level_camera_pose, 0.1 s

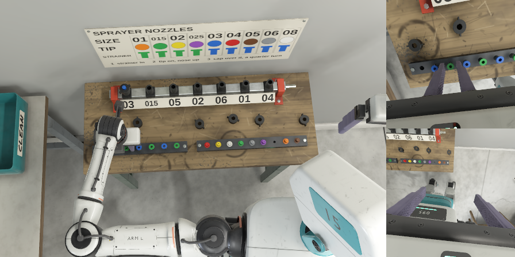R 394 905 230, 0 100 0, 100 0 -6, 128. L -235 1354 283, 0 100 0, 100 0 5, 30. Base. Camera 1399, -1 97 25, 100 1 0
R599726307500600500600500494128 L441838321500600500600500505030 B500500500

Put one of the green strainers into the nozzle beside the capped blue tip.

L441838321500600500600500505015
